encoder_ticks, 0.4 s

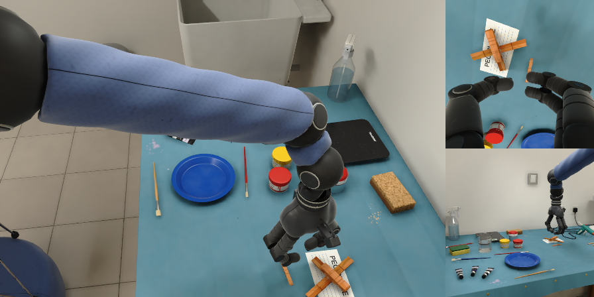R joints -17 119 -23 80 -52 34 -58, 518 -968 72, 0 -1 -100, -86 52 0, 21, tips 0 -23 159, 15 20 160, -15 21 160. Torso joints 521. Camera 77 -1113 817, 55 44 -71, 62 -79 -1
1852,3407,1782,2959,1461,2433,1385,21,0,-23,159,15,20,160,-15,21,160,521

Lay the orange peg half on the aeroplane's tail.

1893,3400,1774,3003,1438,2405,1460,21,0,-23,159,15,20,160,-15,21,160,521
